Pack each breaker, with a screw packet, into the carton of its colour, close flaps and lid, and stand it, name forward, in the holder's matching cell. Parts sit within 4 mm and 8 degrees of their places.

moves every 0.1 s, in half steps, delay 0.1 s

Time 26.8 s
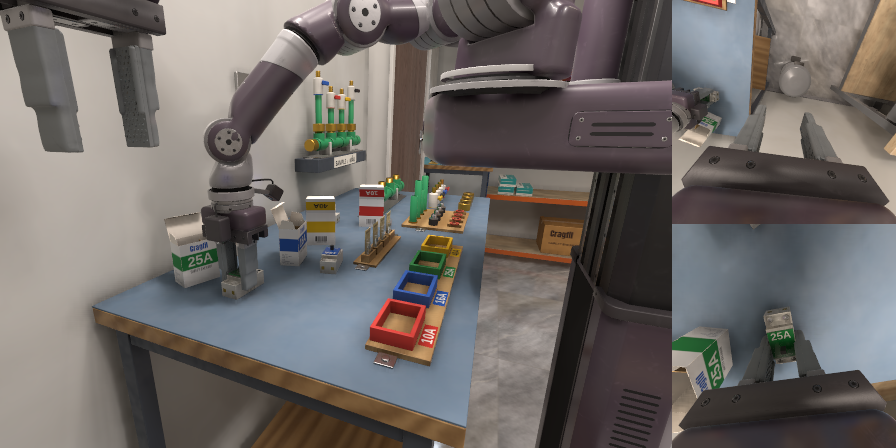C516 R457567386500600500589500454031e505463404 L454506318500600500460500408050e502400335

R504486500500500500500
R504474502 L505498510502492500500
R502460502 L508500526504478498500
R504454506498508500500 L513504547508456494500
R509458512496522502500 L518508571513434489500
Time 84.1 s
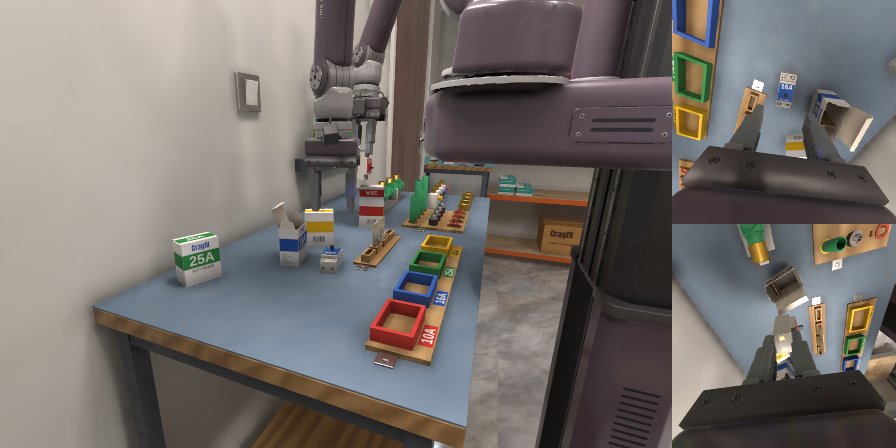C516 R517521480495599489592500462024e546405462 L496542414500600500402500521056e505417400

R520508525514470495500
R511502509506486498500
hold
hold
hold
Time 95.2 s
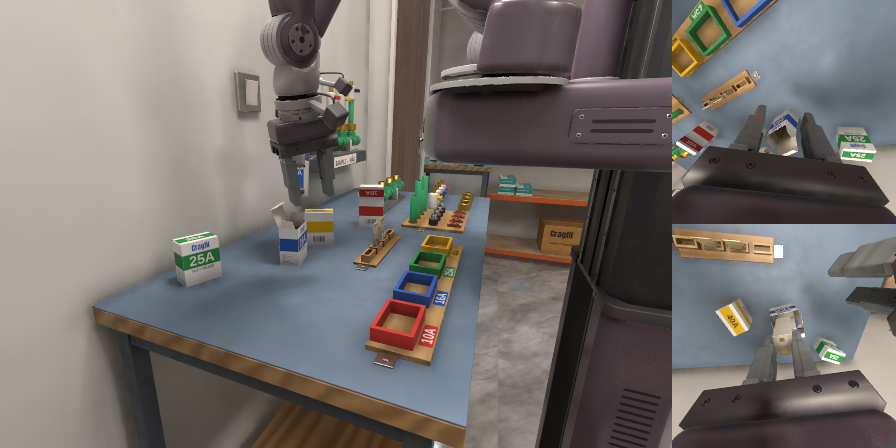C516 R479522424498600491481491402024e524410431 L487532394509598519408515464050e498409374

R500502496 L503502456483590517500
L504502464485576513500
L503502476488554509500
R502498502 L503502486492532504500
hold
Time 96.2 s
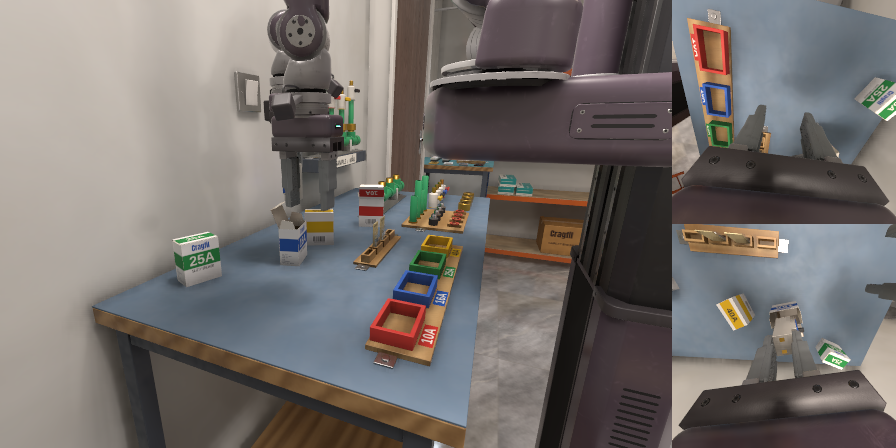C516 R477523422500600500483500401024e521412427 L487533382501600501409500541050e496406377

R502498502500498500500 L502500502
R504498502
R504498500
hold
hold
R498516498
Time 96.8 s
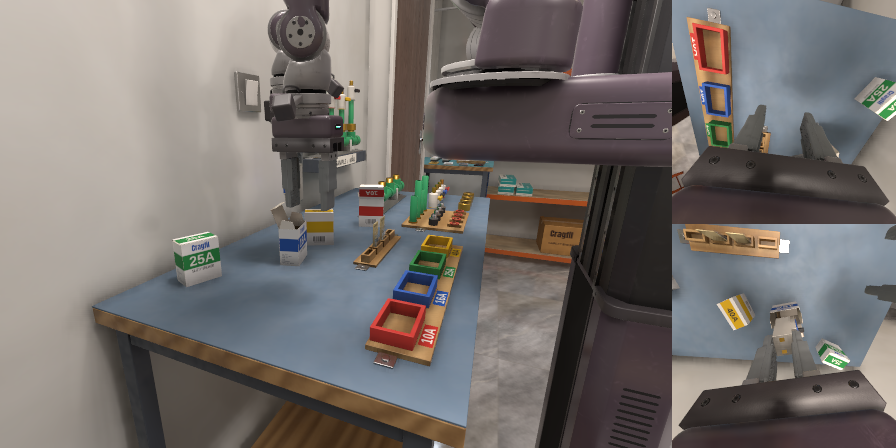C516 R477523422500600500484500401024e521412427 L487533383501600501409500541050e496407377

R494534496502500500500
R496540498 L502498500
R500538500
R502530500
R502520500
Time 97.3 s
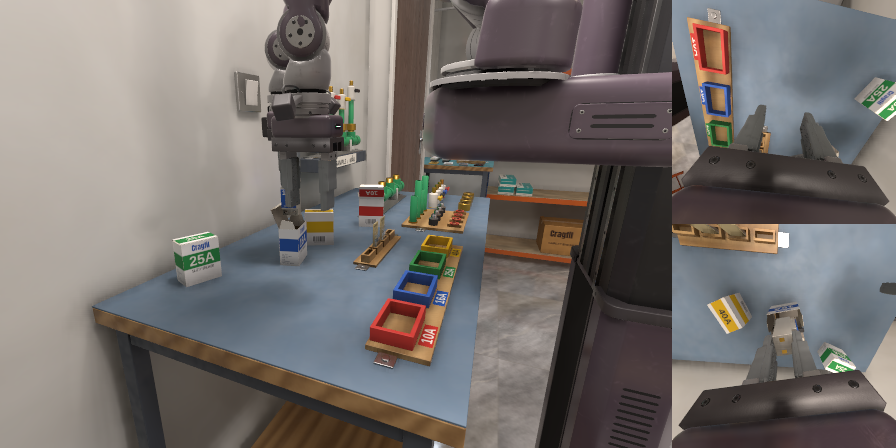C516 R476531421501600501484501401024e517418426 L487533382501600501409500541050e496406377

R502508500
hold
hold
R504502500
R504508502
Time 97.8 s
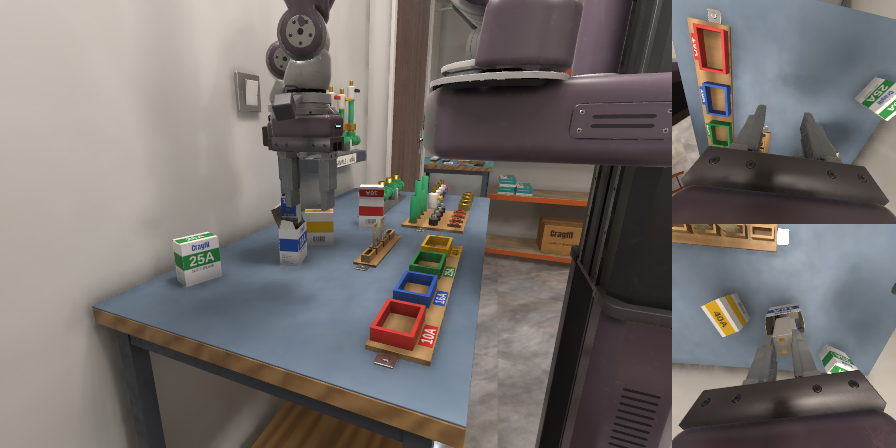C516 R476534421500600501484501401024e515420426 L487533383501600501409500541050e496406377

R504514502
R502520502
R502532502
R502544504
R502548502
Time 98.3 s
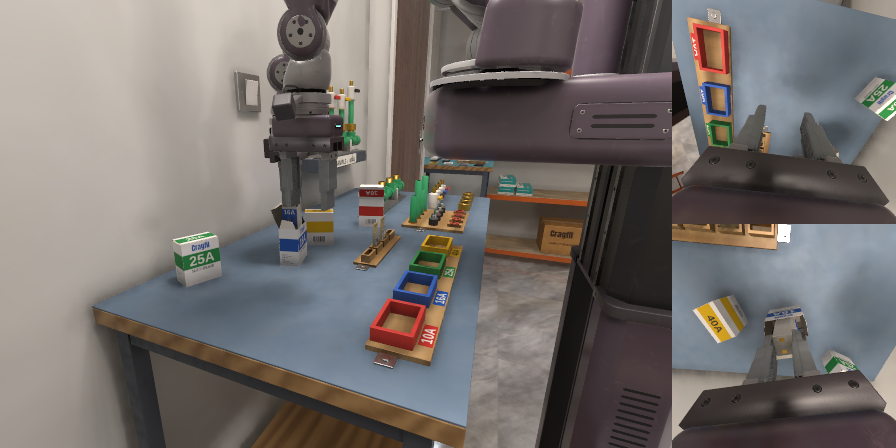C516 R476543422501600501484501401024e512426425 L487533383501600501409500541050e496406377

R502548500
R504542500
R504532500
R502516500
hold
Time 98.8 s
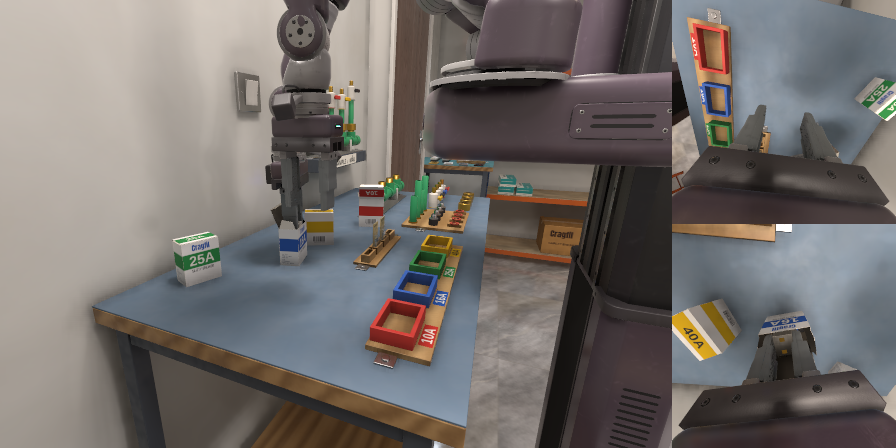C516 R476553422501600501484501401024e508433425 L487533383501600501409500541050e496406377

hold
R502498500498500500510 L502500500500500500474
R502498500498500500506
R502498502500500500500
hold
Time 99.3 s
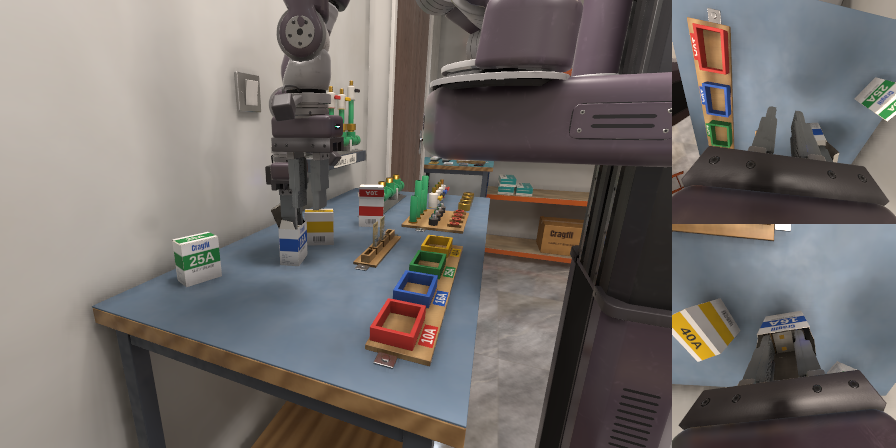C516 R476553422500600500484500401030e508434425 L487533382501600501409500541024e495407377

R502496500 L504498500
R504484502
R504472506
R503476514
R505486522 L504498504
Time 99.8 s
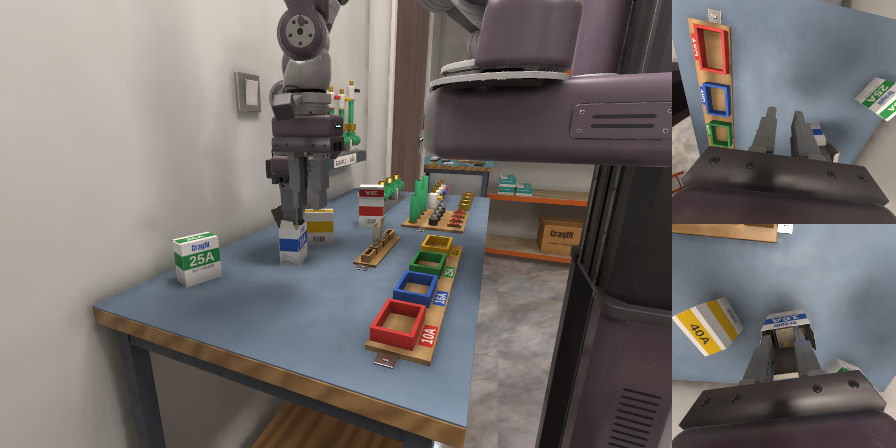C516 R476549423500600500484500401030e510431426 L488533382501600501409500541024e496406377

R503476516 L511502515498500498500
R502462506500498500500 L524506529496500494500
R505460512500484500500 L541508552494500494500
R508466526500468500500 L552510573492500496500
R511460549500444500500 L561512588490502499500
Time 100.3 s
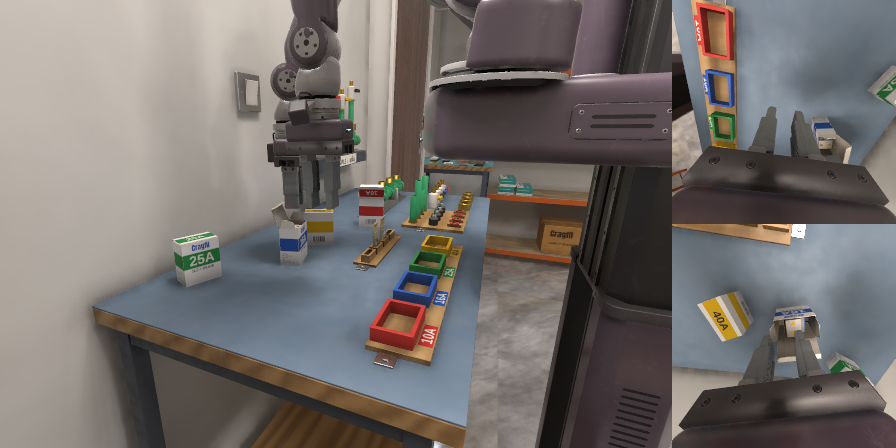C516 R477541428500600500496500400030e513424430 L496536393504600497409505541024e500409389

R514454569498422500500 L564512596
R517462581498410500500 L566514600498500502500
R515476583500404500500 L568518598502500504500
R515490579500404500500 L562516592504500504500
R514498573500412500500 L555514583506500504500
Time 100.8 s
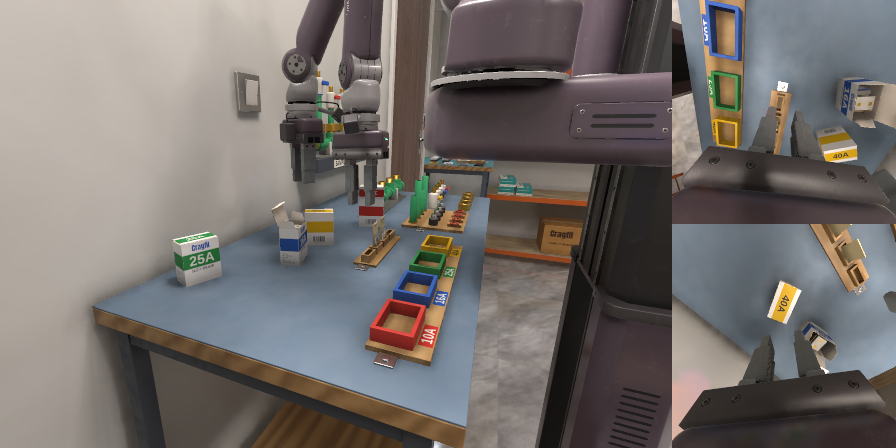C516 R481533449500600499571499429030e518417443 L513540419501600494409504541024e518415407

R511500555500434500500 L544510563510500501500
R506498534502456500500 L528506540510500501500
R503498514502478500500 L513502519
L504500504504500500500
L502498498
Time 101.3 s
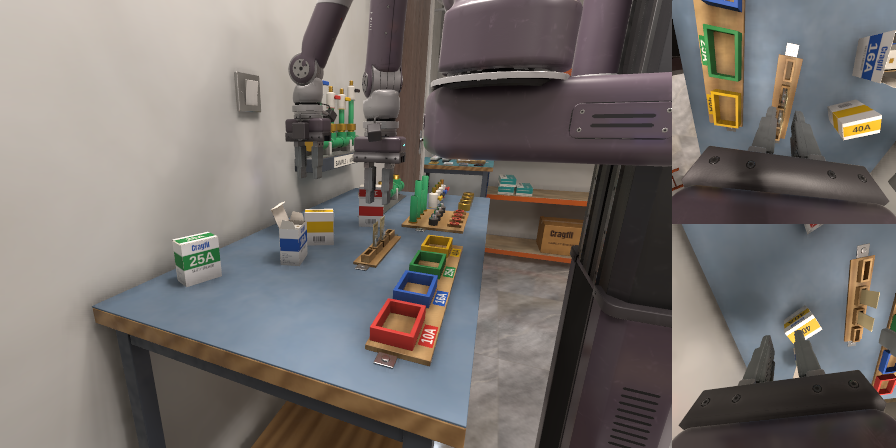C516 R482533458500600499591499459030e519417448 L520542429499600499409500541024e525418411

hold
hold
hold
hold
L500498496
R500498496
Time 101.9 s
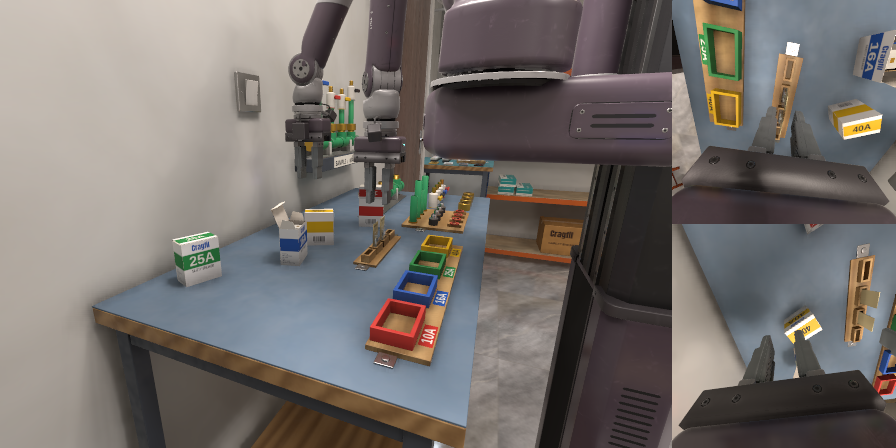C516 R482533458500600499591499459030e519417448 L520542429500600500409500541024e525417411

hold
hold
hold
L500514498
L500532498
L502546500502500500500
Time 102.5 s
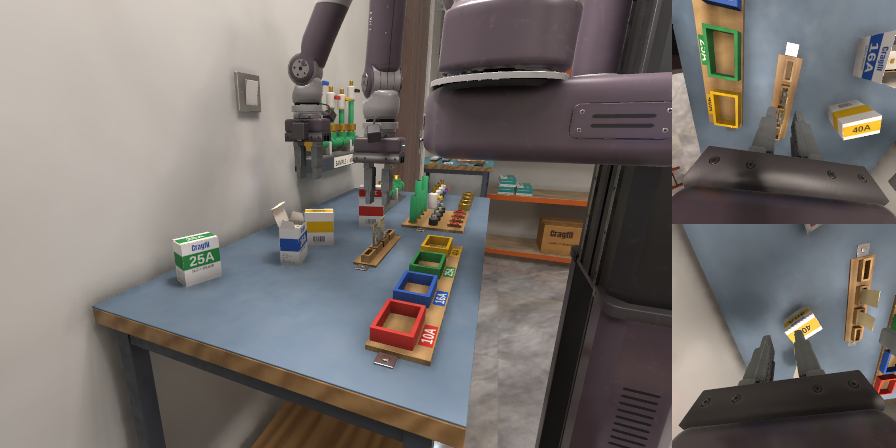C516 R482533457500600499591499459030e519417448 L519544429500600499409500541024e524420413

L502552500
L502540498
L500522498
L502510496
R502498498 L502502498
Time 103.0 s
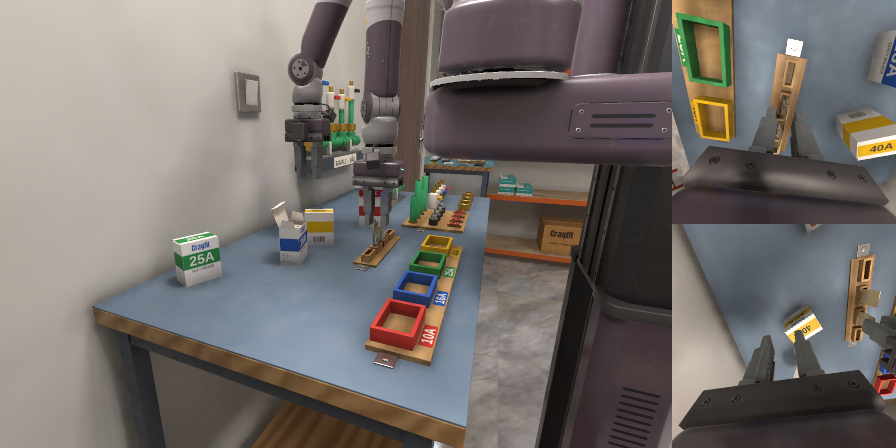C516 R482533457500600499591499459030e519417448 L519554429500600500409500541024e523428417

hold
L500498498500498500500
hold
hold
R502498498500500500494 L502498498500500500484
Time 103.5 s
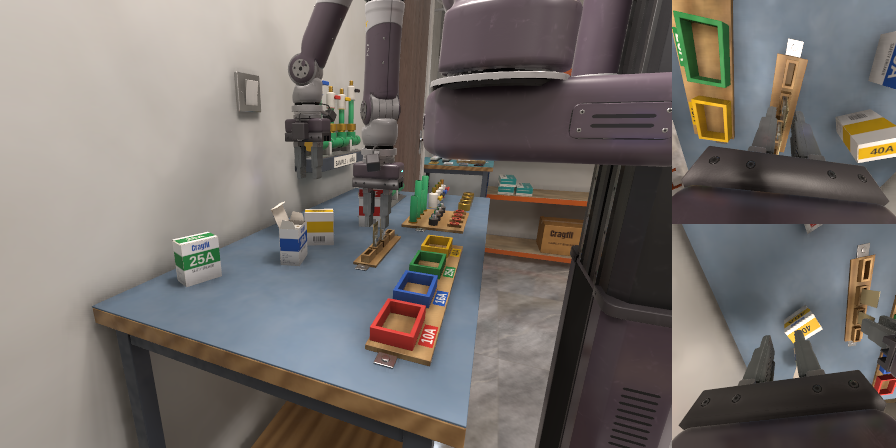C516 R482533458500600499591499459030e519417448 L519554429500600500409500540024e523428417

hold
hold
L502498498500502500497
hold
hold
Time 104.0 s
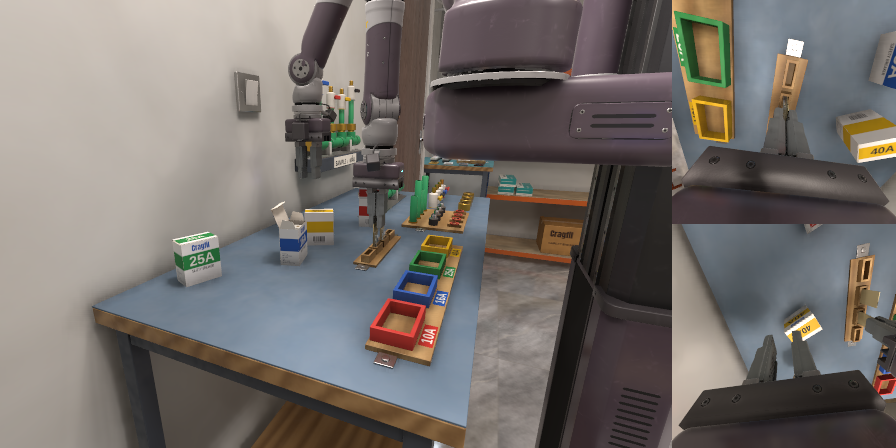C516 R482533458500600499591499459024e519417448 L520554429500600500409500541006e523428417

R504498500 L500498498502498500508
R515498509 L500492498
R531498522 L502482498500500500500
R559498543 L502466498
R582498561 L500456498500498500500
